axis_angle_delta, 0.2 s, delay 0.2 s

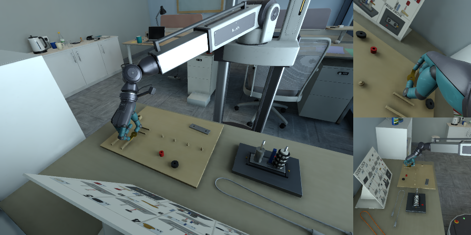R 757 -288 35, -1 12 -99, 100 5 0, 14, tips 17 24 104, 17 73 105, 7 33 76, -8 30 68, -17 30 61. Base. Camera 1068 87 443, -70 -40 -59, -46 89 -6

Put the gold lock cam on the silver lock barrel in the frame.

position: -2.1 10.1 2.2; rotation: 0.00 0.00 -1.00 21.5; gripper: 1.1; thumb: 0.0 0.3 -0.1; index: 0.1 -0.3 -0.1; middle: 0.0 0.0 0.2; ring: -0.1 0.0 0.0; little: 0.0 0.1 0.2
